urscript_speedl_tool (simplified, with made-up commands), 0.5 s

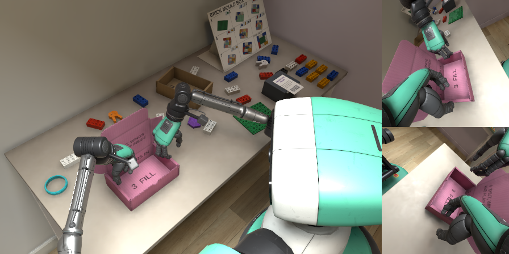R -17 858 701, 18 96 19, -69 27 -67, 37, tips 15 21 125, 24 72 126, 6 74 126, -10 40 66, -22 39 59. L -158 801 550, -5 99 -12, -39 -13 -91, 36, tips 15 -22 124, 24 -72 125, 7 -72 125, -10 -40 66, -22 -39 59. Base. Camera 945, 4 73 69, 100 -5 0

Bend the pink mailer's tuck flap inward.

right: speedl(in_tool([0.000, 0.000, 0.000, 0.00, 0.00, 0.00]), a=5)
right: rq_move(143)
right: set_thumb([0.000, 0.000, 0.000])
right: set_index([-0.002, -0.001, 0.000])
right: set_middle([0.001, -0.003, -0.002])
right: set_ring([0.000, 0.000, 0.000])
right: set_little([0.000, 0.000, 0.000])
left: speedl(in_tool([0.016, -0.035, -0.071, 0.15, 0.07, -0.66]), a=5)
left: rq_move(161)
left: set_thumb([0.000, 0.000, 0.000])
left: set_index([0.000, 0.000, 0.000])
left: set_middle([0.000, 0.000, 0.000])
left: set_ring([0.000, 0.000, 0.000])
left: set_little([0.000, 0.000, 0.000])
set_base([0.000, 0.000, 0.000])
